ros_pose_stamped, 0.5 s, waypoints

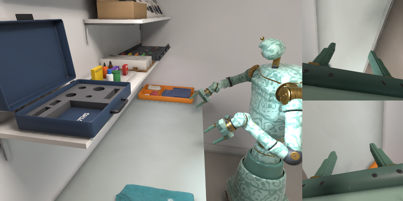R 518 -261 937, 76 1 -65, 65 -1 76, 80. L 475 238 925, 74 -14 -65, -64 13 -76, 80. Base. Camera 753 1344 1606, 7 -92 -38, -100 -7 0
right_pose: {position: {x: 0.5175, y: -0.2613, z: 0.9370}, orientation: {x: 0.643, y: 0.640, z: 0.300, w: 0.295}}
right_gripper: {position: 0.0803}
left_pose: {position: {x: 0.4752, y: 0.2380, z: 0.9249}, orientation: {x: -0.578, y: 0.702, z: -0.320, w: 0.265}}
left_gripper: {position: 0.0803}
base: {forward: 0.0000, left: 0.0000, turn_left: 0.000}

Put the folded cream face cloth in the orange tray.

right_pose: {position: {x: 0.5140, y: -0.2543, z: 0.9355}, orientation: {x: 0.642, y: 0.640, z: 0.303, w: 0.295}}
left_pose: {position: {x: 0.4747, y: 0.2386, z: 0.9249}, orientation: {x: -0.578, y: 0.702, z: -0.321, w: 0.266}}
base: {forward: -0.0002, left: 0.0004, turn_left: 0.000}
